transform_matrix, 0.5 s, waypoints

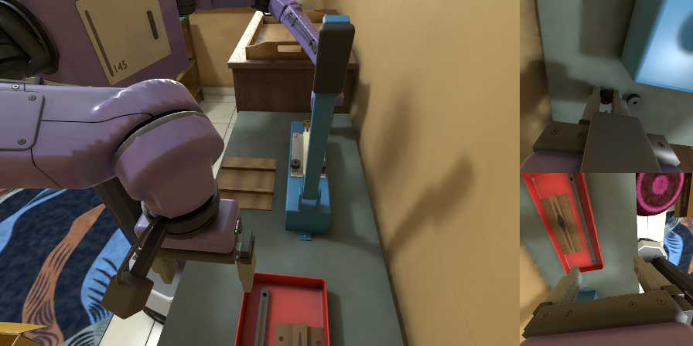R 482 -328 196, 0 0 -100, -96 -29 0, 94. L 487 337 16, 0 0 -100, -96 -29 0, 24. Base. Camera 624 -451 524, -32 67 -67, 91 40 -4
right matrix: 0.290 -0.957 -0.001 0.482 -0.957 -0.290 -0.001 -0.328 0.000 0.002 -1.000 0.196; gripper: 0.094
left matrix: 0.294 -0.956 -0.004 0.487 -0.956 -0.294 -0.002 0.337 0.001 0.005 -1.000 0.016; gripper: 0.024
base: 0.000 0.000 0.000

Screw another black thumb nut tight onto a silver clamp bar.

right matrix: 0.290 -0.957 -0.002 0.482 -0.957 -0.290 -0.001 -0.328 0.000 0.002 -1.000 0.196
left matrix: 0.294 -0.956 -0.004 0.487 -0.956 -0.294 -0.002 0.337 0.001 0.004 -1.000 0.040; gripper: 0.019
